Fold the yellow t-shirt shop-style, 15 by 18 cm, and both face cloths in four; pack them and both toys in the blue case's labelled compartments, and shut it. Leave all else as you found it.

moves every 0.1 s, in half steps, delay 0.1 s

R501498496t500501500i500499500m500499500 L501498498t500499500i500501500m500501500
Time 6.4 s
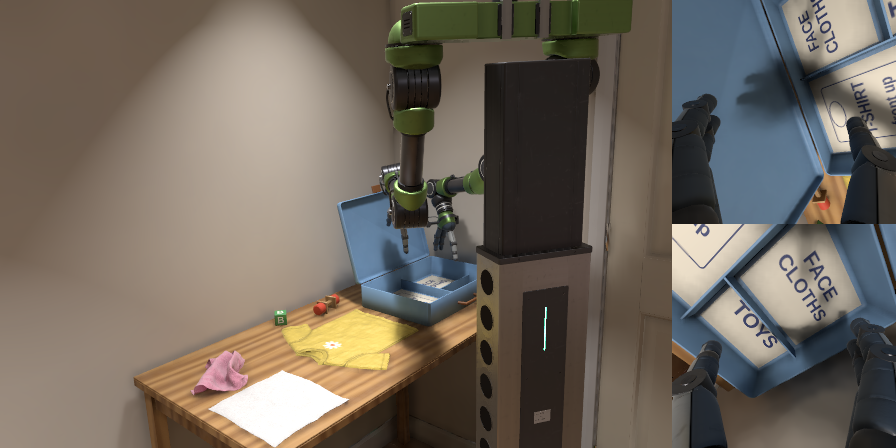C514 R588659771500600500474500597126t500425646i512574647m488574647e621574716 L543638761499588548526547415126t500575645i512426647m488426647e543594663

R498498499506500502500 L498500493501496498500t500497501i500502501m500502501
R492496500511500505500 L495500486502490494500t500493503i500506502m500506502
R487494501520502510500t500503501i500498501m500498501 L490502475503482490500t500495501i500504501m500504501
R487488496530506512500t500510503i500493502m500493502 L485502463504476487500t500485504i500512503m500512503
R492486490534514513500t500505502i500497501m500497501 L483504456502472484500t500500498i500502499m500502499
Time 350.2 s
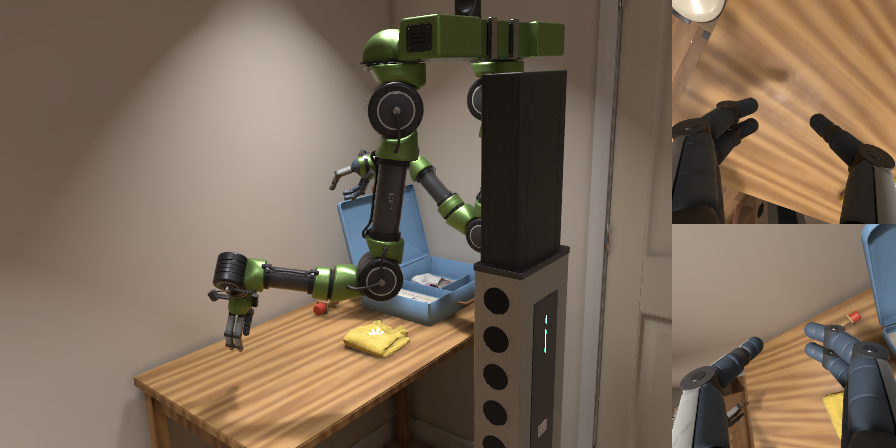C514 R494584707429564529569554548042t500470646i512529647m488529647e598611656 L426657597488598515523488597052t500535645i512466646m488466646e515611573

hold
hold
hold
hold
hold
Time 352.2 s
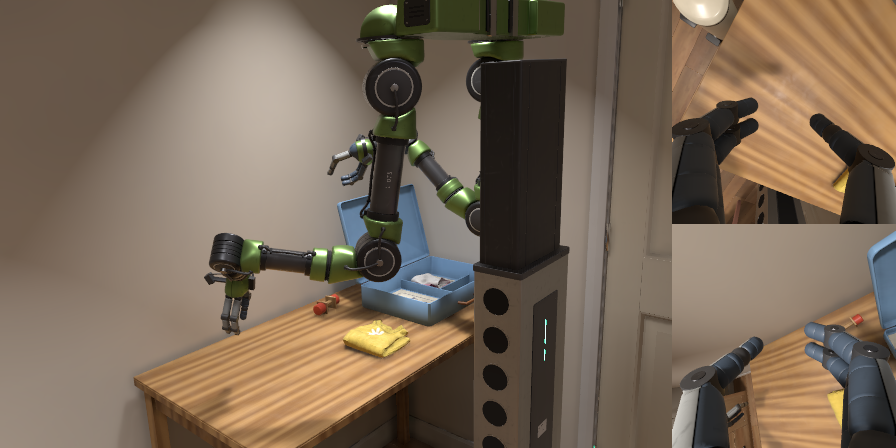C514 R493573706429564529569554548042t500470646i512529647m488529647e598599656 L426645597488598515523488597052t500535645i512466646m488466646e515599573

R501562457504492476500
R502580447504490470500t500497500i500504500m500504500
R502590440505490466500
R502594438505490466500t500497500i500503500m500503500
R504594439508490465500
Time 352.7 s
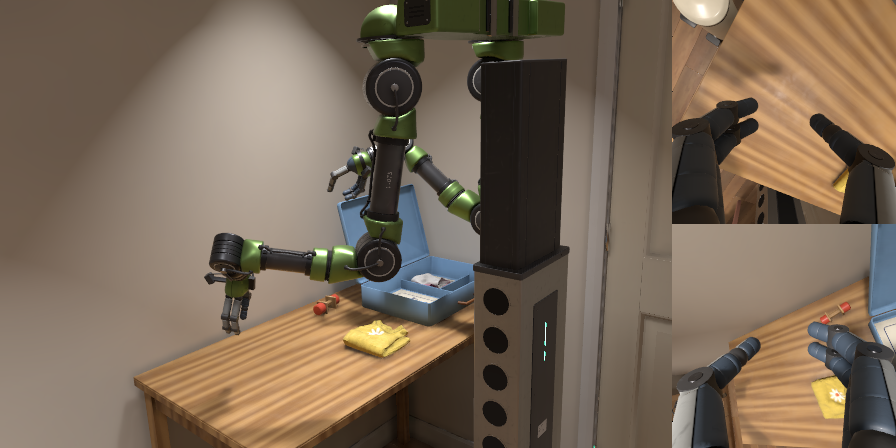C514 R493588696441576528575538554049t500466646i512533647m488533647e602599653 L426645596488598515523488597052t500535645i512466646m488466646e515599573

R506594439508488465500t500496500i500503500m500503500
R506594439506488464500
R509596438506488464500t500496500i500504500m500504500
R509596438505490466500t500498500
R510596441505490466500t500497500i500504500m500504500
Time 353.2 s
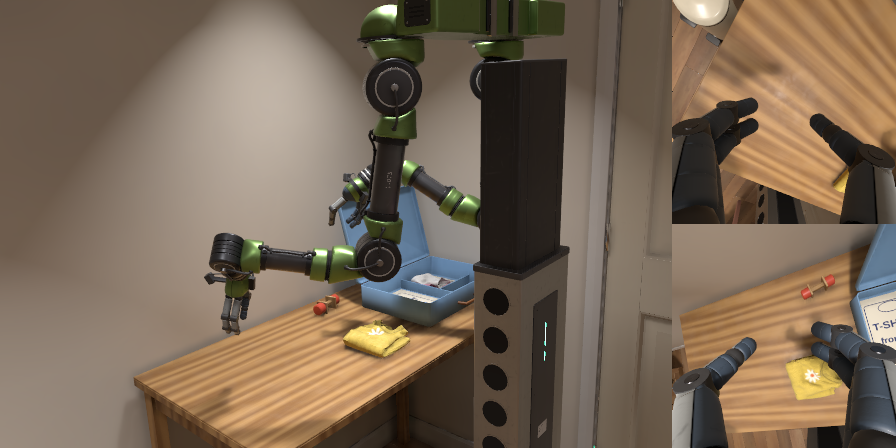C514 R494609683461588529577515562058t500462646i512537647m488537647e604599652 L426645596488598515523488597052t500535645i512466646m488466646e515599573

R512596441505490466500
R512596443506488464500t500497500i500503500m500503500
R514596442505490466500
R516596442503490468500
R518594441496492470500
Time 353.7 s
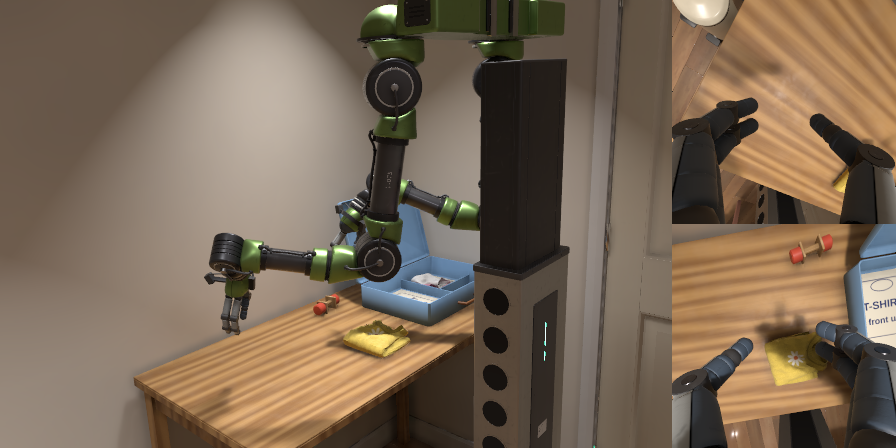C514 R497630671482594531573492567065t500458646i512540647m488540647e602599653 L426645596488598515523488597052t500535645i512466646m488466646e515599573

R520594441491494473500
R523594438488496476500
R527596439488496476500
R527596441488496476500
R525596447488496476500
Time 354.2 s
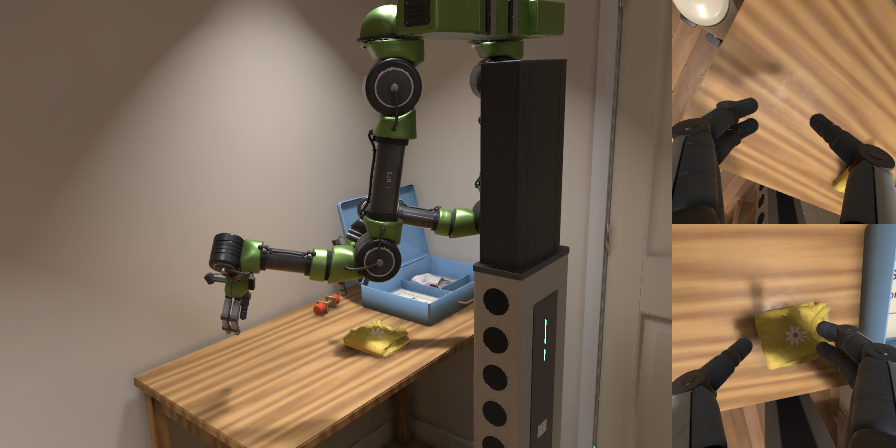C514 R502652658501597524568481571065t500458646i512541647m488541647e599599653 L426645596488598515523488597052t500535645i512466646m488466646e515599573

R518598455487496478500
R514598462489496480500
R511586476
R508566486
R505538495498500499500
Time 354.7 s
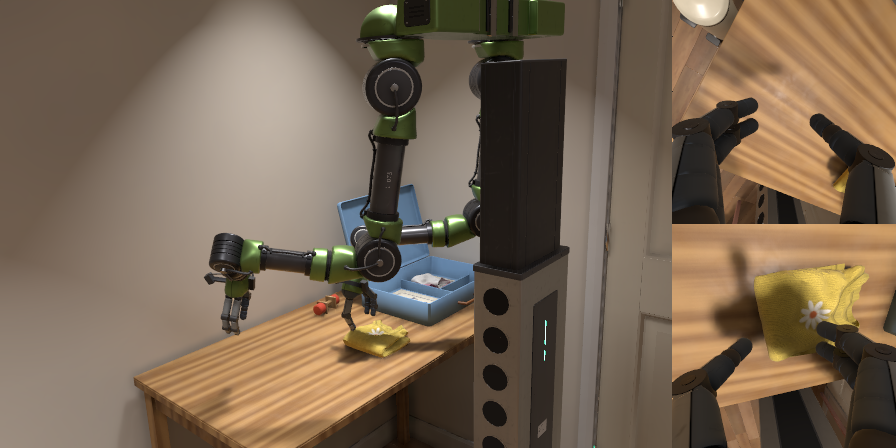C514 R505672649515597518563477574065t500458646i512541647m488541647e593599653 L426645596488598515523488597052t500535645i512466646m488466646e515599573

hold
R502502499
hold
hold
R502504501499500502500
R504512501497500503500t500501500i500499500m500499500
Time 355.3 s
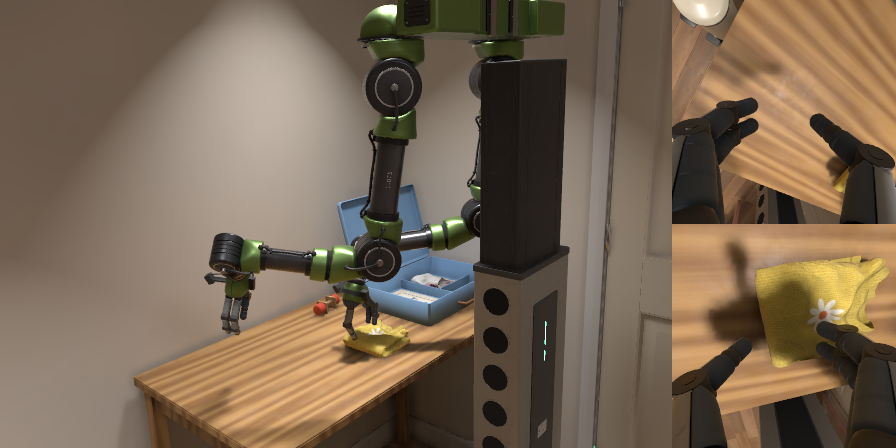C514 R505676648515597517563477575065t500458646i512541647m488541647e593599653 L426645596488598515523488597052t500535645i512466646m488466646e515599573

R504522501495500505500t500505500i500497500m500497500
R505526504495500505500t500502500i500498500m500498500
R505530504494500507500t500507499i500494499m500494499
R505530504494500507500t500501500i500498500m500498500
R504532501492500506500
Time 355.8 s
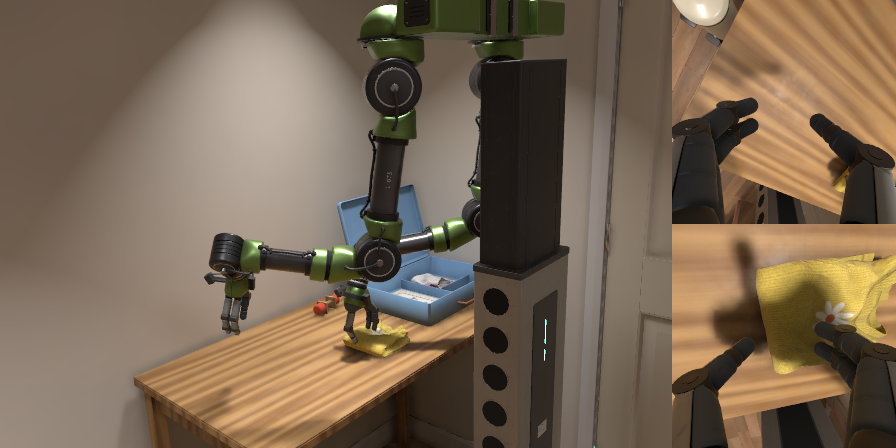C514 R506681649511598514563482575057t500463645i512537646m488537646e594599653 L426645596488598515523488597052t500535645i512466646m488466646e515599573

R504532501492500506500
R502532501
R502530501
R502526499
R502520499
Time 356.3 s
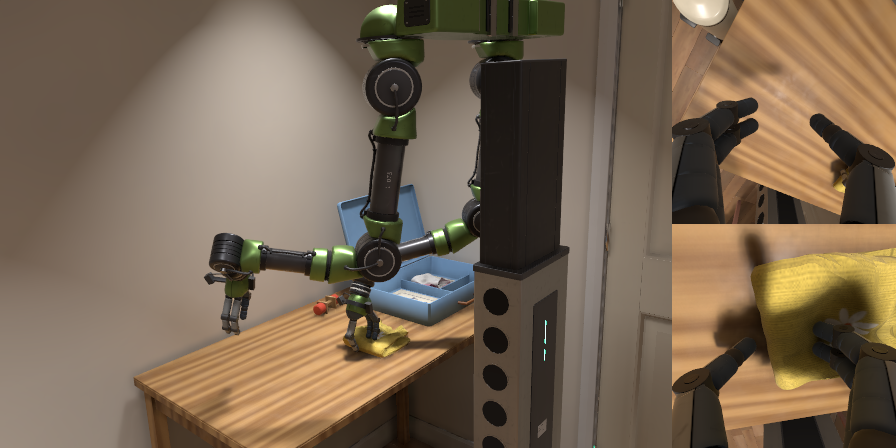C514 R506688649509599510564487576058t500462646i512537647m488537647e593599654 L426645596488598515523488597052t500535645i512466646m488466646e515599573

hold
hold
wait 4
R504502501
R505502504502500499500t500506499i500496499m500496499
Rt500516497i500488498m500488498
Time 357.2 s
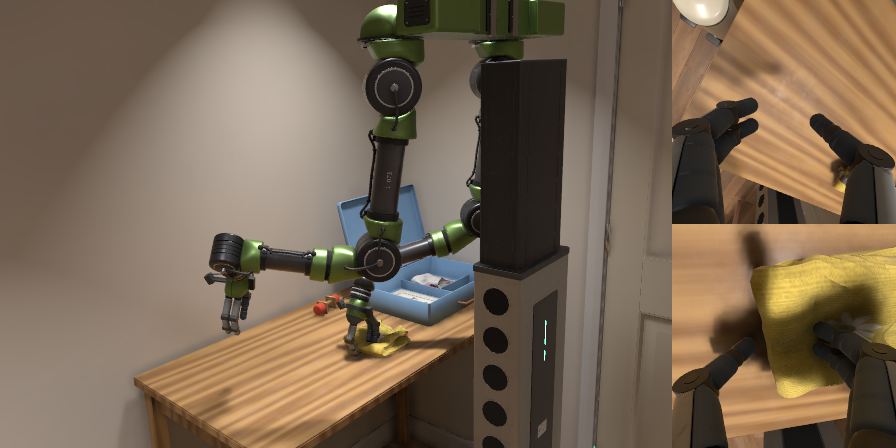C514 R506690649509599510564487576057t500463645i512537646m488536647e592599654 L426645596488598515523488597052t500535645i512466646m488466646e515599573

R507502504503498497500t500522495i500483497m500483497
R505500504503498497500t500528491i500476495m500477495
R505500504505500497500t500518495i500482497m500483497
R505500504505500497500t500506499i500490499m500491499
R505500504t500497503i500498501m500499501
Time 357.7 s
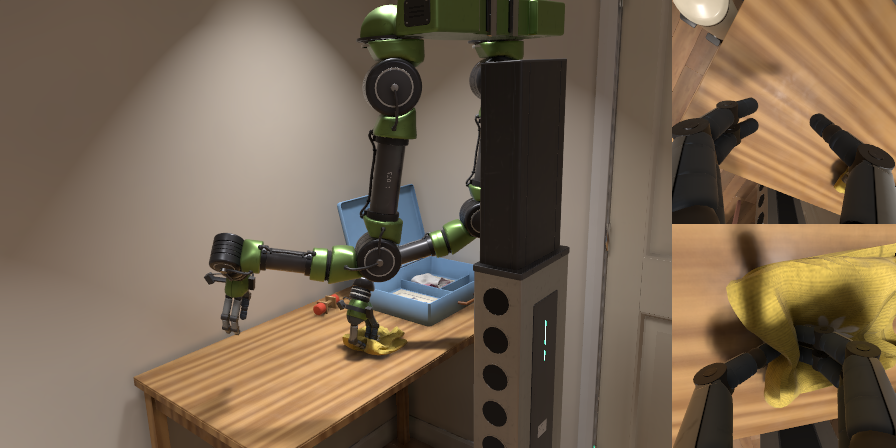C514 R507690650511598513563483575006t500491639i512515643m488513643e592599654 L426645596488598515523488597052t500535645i512466646m488466646e515599573

R505500504503500497500t500493504i500502502m500504502
R505500504t500489505i500506503m500508503
R505502504503500497500t500486504i500511503m500512503
R507502506t500489503i500509502m500509502
R507500506505500497500i500508502m500507502
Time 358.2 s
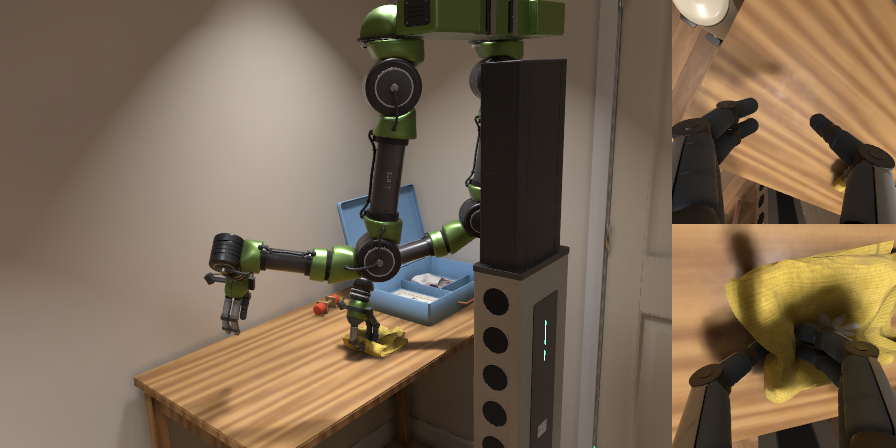C514 R507690650513598516563480575028t500477645i512522646m488522646e591599654 L426645596488598515523488597052t500535645i512466646m488466646e515599573

R507500504505500495500t500499501i500503501m500502501
R505502504508500494500t500505499i500496500m500496500
R505502504508500492500t500513496i500489497m500489497
R505502504510500492500t500522491i500482494m500482494
R503498503510498492500t500525488i500479492m500479492
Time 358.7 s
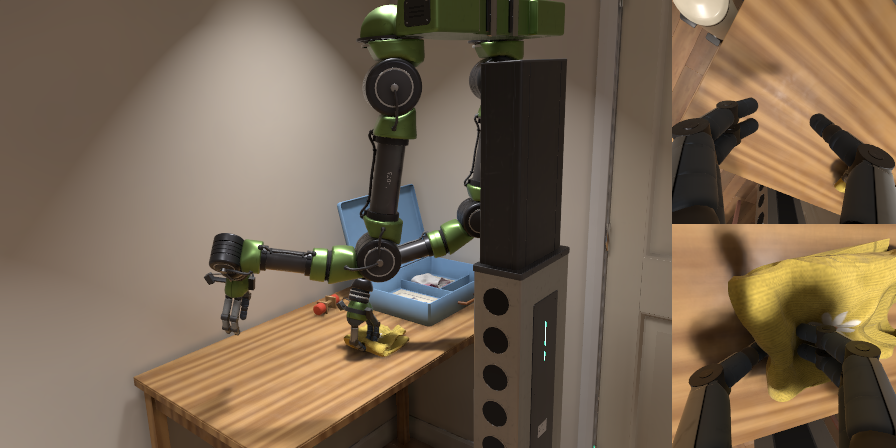C514 R508690652517596521562473574012t500487642i512516644m488515644e589598653 L426645596488598515523488597052t500535645i512466646m488466646e515599573

R504498501511498491500t500517492i500484494m500485494
R504498501513500489500t500508498i500490498m500492498
R504500501514500487500t500504500i500493499m500495500
R504500501516500488500
R505500504516498488500t500505499i500492498
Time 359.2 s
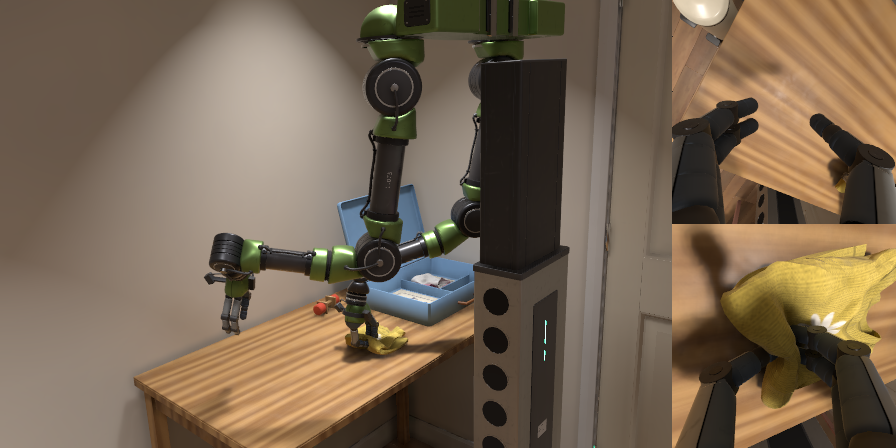C514 R509690652525592530558461571000t500493640i512511644m488509644e585598652 L426645596488598515523488597052t500535645i512466646m488466646e515599573

R506498502516500488500t500502501i500495499m500498500
R503498503511500491500t500499502i500497500m500500501
Rt500498502i500498500m500501501
R502500501t500498502i500499500
Rt500500501i500497500m500499500
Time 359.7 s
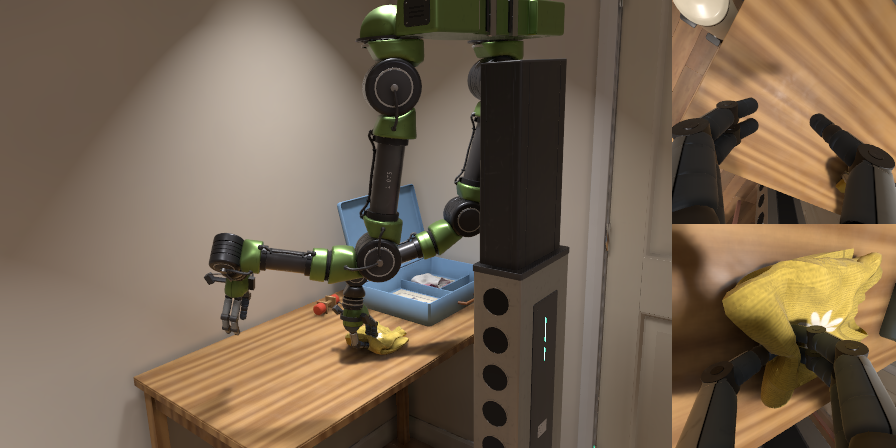C514 R509689653530588537556452568003t500490643i512512646m488510645e581597651 L426645596488598515523488597052t500535645i512466646m488466646e515599573

Rt500506498i500493498m500495498
Rt500513494i500487495m500489496
Rt500523487i500479490m500481491
R502498501t500526483i500475487m500478489
hold
Rt500525483
hold
hold
Rm500479489
hold
R504500501
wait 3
R504488501505500497500
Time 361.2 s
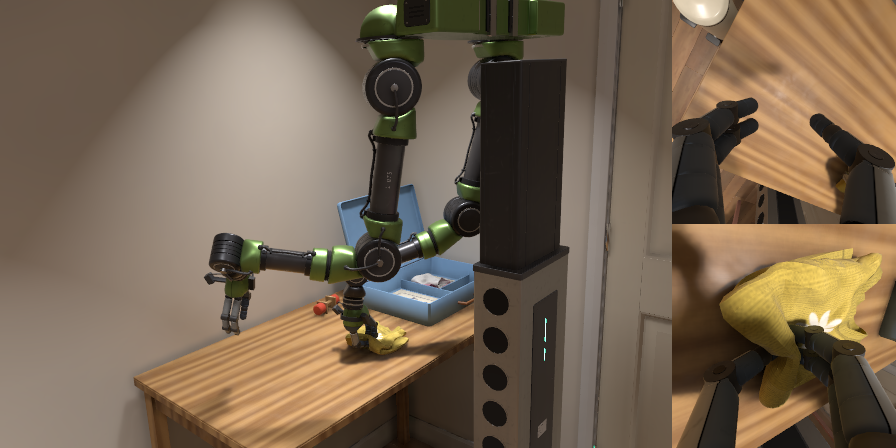C514 R509689653530588537556452568000t500494642i512510645m488507644e581597651 L426645596488598515523488597052t500535645i512466646m488466646e515599573

R504474501508500494500
R503456503513500489500
R505444505516500488500
R505436505518498486500
R506434508518498486500
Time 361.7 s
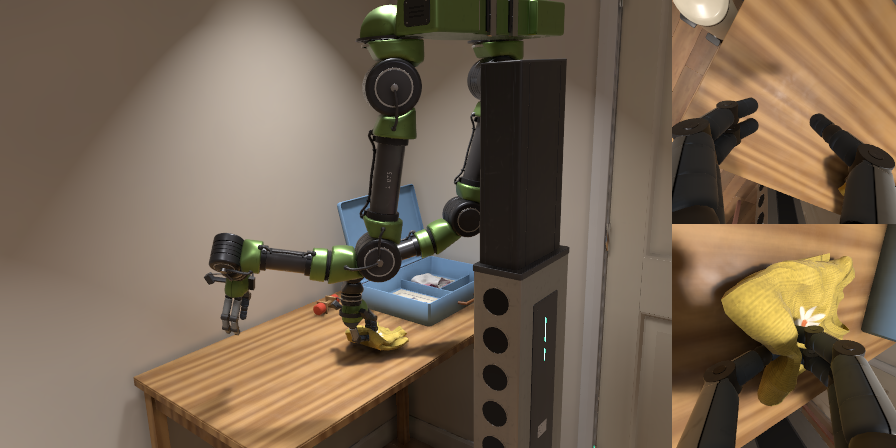C514 R510682653535583544552444564000t500494642i512510645m488507644e580597651 L426645596488598515523488597052t500535645i512466646m488466646e515599573

R506432510516496486500
R505432512516496488500
R505432514516496488500
R506434516515496490500
R505436518513494489500
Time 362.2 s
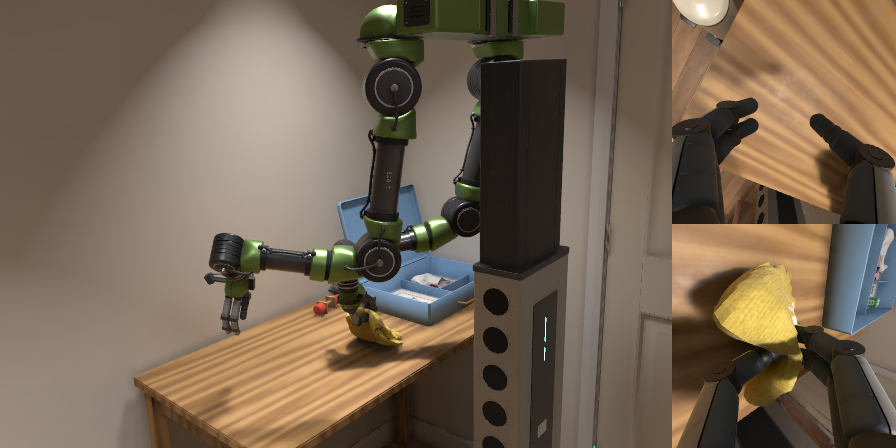C514 R511667656541573554545432558000t500494642i512510645m488507644e579596650 L426645596488598515523488597052t500535645i512466646m488466646e515599573

R505438520513492489500
R504440524511486491500t500524484
R501442527510480494500
R498444531507474496500
R494444536507472498500
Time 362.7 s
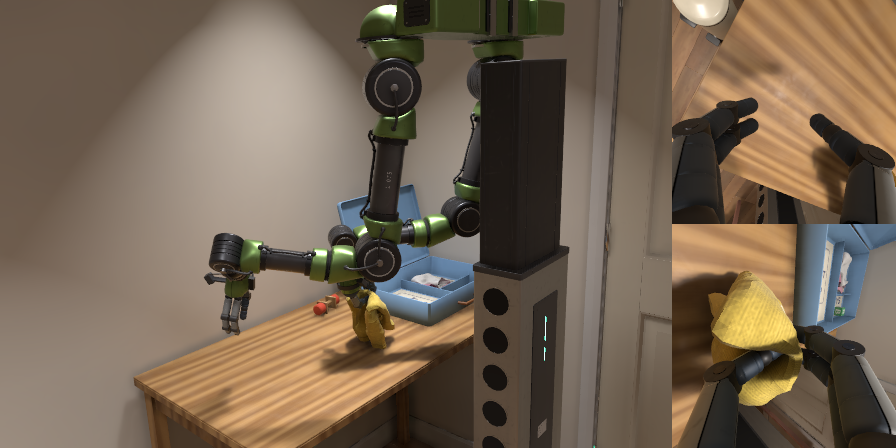C514 R511654661540566564535425556000t500494642i512510645m488507644e580597650 L426645596488598515523488597052t500535645i512466646m488466646e515599573

R491446541507472498500
R490450543507474498500
R490458537505478497500
R492470529505484497500
R495482517502490499500
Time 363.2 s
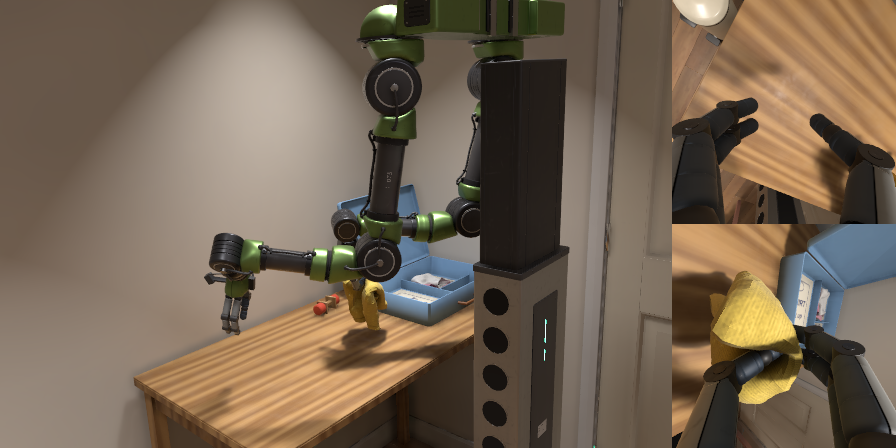C514 R508644670527563573522422558000t500495642i512510645m488507644e582597651 L426645596488598515523488597052t500535645i512466646m488466646e515599573

hold
hold
hold
hold
hold
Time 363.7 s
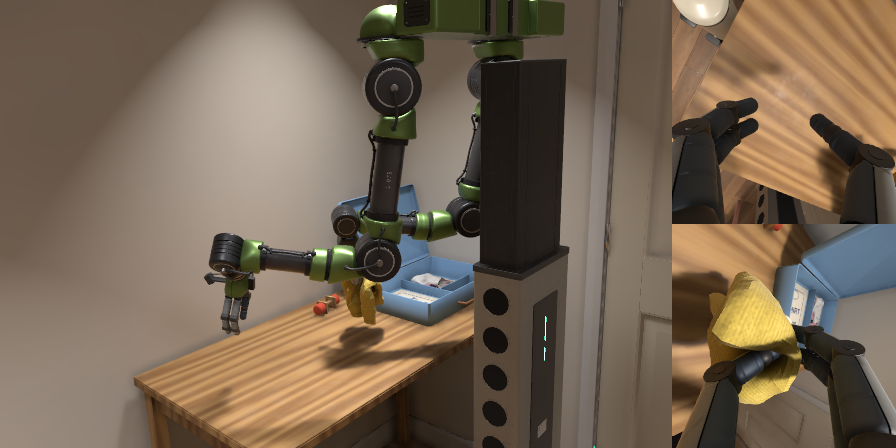C514 R507642671525562574520421558000t500495642i512510645m488507644e582597651 L426645596488598515523488597052t500535645i512466646m488466646e515599573

hold
hold
hold
hold
hold
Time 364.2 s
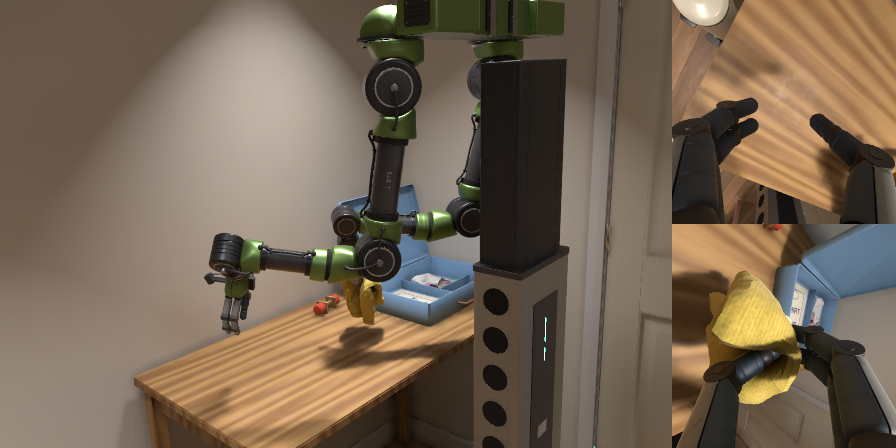C514 R507642671525562574520421558000t500495642i512510645m488507644e582597651 L426645596488598515523488597052t500535645i512466646m488466646e515599573

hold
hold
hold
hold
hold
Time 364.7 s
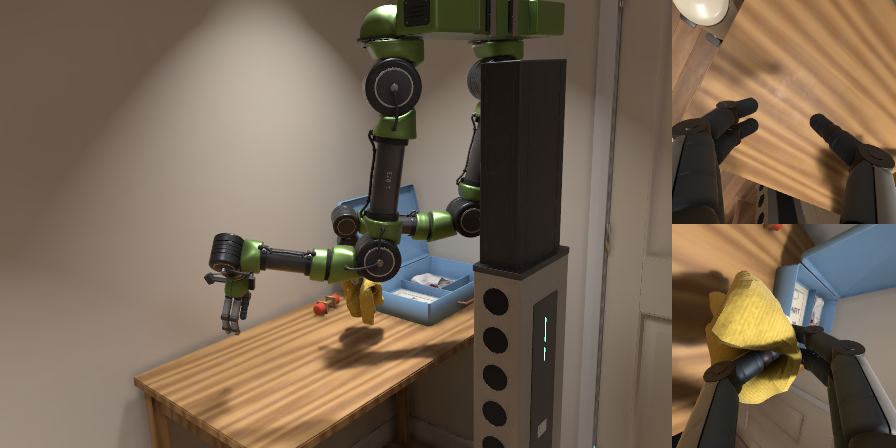C514 R507642671525562574520421558000t500495642i512510645m488507644e582597651 L426645596488598515523488597052t500535645i512466646m488466646e515599573

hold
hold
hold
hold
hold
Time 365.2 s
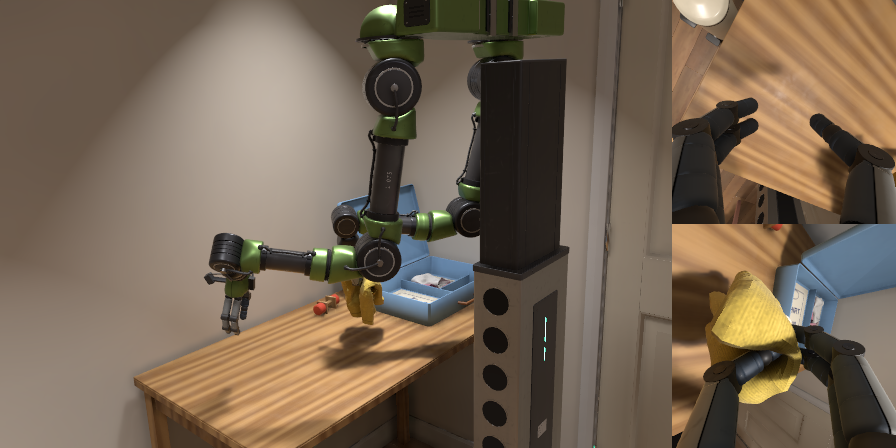C514 R507642671525562574520421558000t500495642i512510645m488507644e582597651 L426645596488598515523488597052t500535645i512466646m488466646e515599573

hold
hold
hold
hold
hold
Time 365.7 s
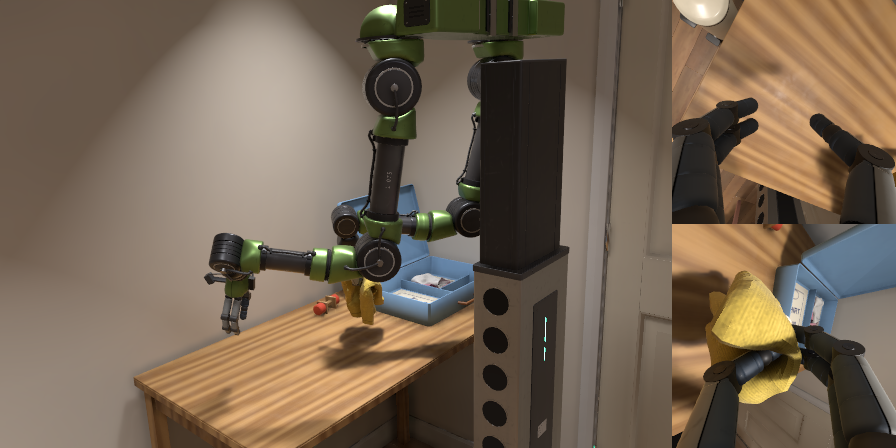C514 R507642671525562574520421558000t500495642i512510645m488507644e582597651 L426645596488598515523488597052t500535645i512466646m488466646e515599573

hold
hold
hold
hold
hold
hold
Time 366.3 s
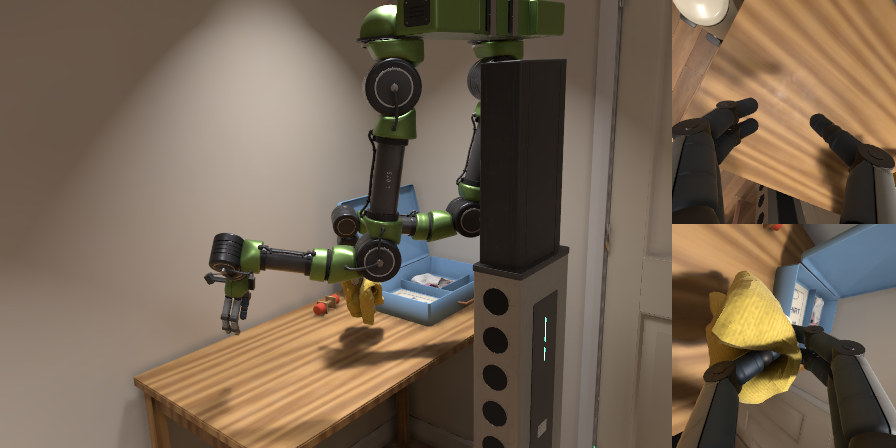C514 R507642671525562574520421558000t500495642i512509645m488507644e582597651 L426645596488598515523488597052t500535645i512466646m488466646e515599573

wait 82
R504498501
R503492511500492500500
R506486524502484501500
R508478539502472499500
R513472551502464499500
R515470560502460501500
R518472563502458501500
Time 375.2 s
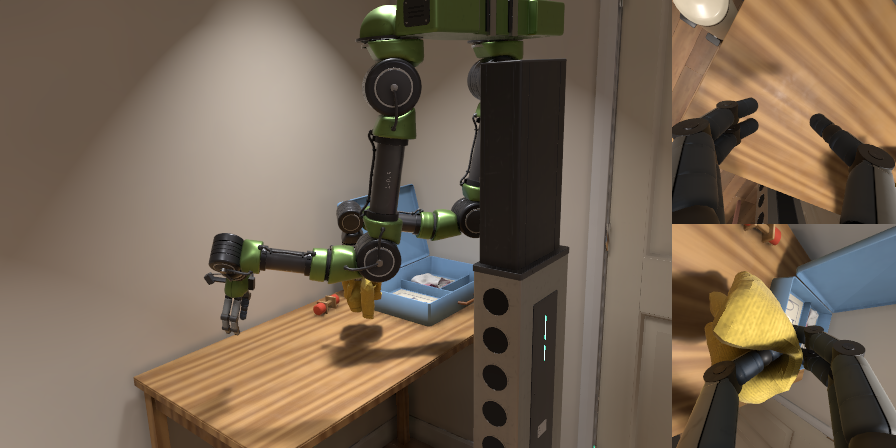C514 R508638678513561578510421560000t500495642i512509645m488507644e589598653 L426645596488598515523488597052t500535645i512466646m488466646e515599573

R520474564504458501500
R524476563504458501500
R528480564504460501500
R531482562504460501500
R535488561504460499500
